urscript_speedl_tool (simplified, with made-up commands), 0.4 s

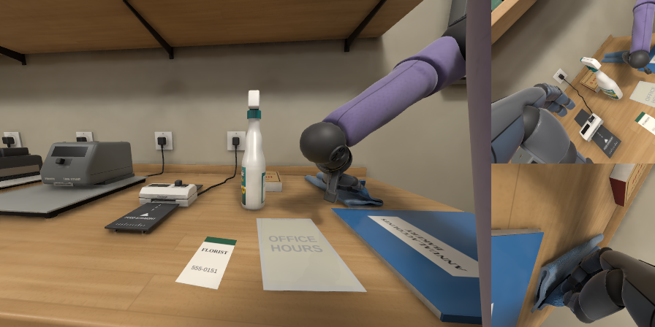R 269 114 382, 92 39 6, -16 23 96, 0, tips 18 38 103, 26 49 106, 7 49 106. L -196 -206 175, 0 100 0, -35 0 -94, 83, tips 17 11 104, 26 -92 107, 7 -92 107. Head -40 9. Camera 163, 0 15 99, 100 0 0

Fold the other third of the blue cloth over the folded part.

right: speedl(in_tool([0.000, -0.001, 0.001, 0.00, 0.00, 0.00]), a=5)
right: rq_move(255)
right: set_thumb([0.000, 0.000, 0.000])
right: set_index([0.000, 0.000, 0.000])
right: set_middle([0.000, 0.000, 0.000])
left: speedl(in_tool([0.000, 0.000, 0.000, 0.00, 0.00, 0.00]), a=5)
left: rq_move(0)
left: set_thumb([0.000, 0.000, 0.000])
left: set_index([0.000, 0.000, 0.000])
left: set_middle([0.000, 0.000, 0.000])
set_head([0.00, 0.00])
